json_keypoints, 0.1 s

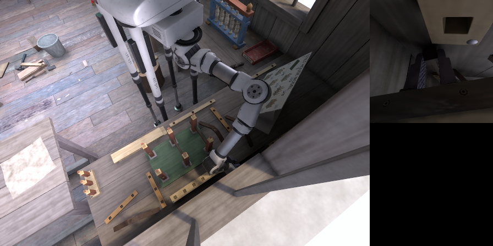R 719 -117 20, 33 60 -73, -94 18 -28, 21. Base. Camera 713 -411 956, -35 26 -90, 68 73 -6
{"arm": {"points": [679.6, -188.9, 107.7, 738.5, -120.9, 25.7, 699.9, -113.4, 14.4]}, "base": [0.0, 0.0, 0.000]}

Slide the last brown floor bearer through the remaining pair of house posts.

{"arm": {"points": [678.5, -188.4, 113.4, 727.6, -118.4, 28.6, 708.7, -114.7, 23.0]}}
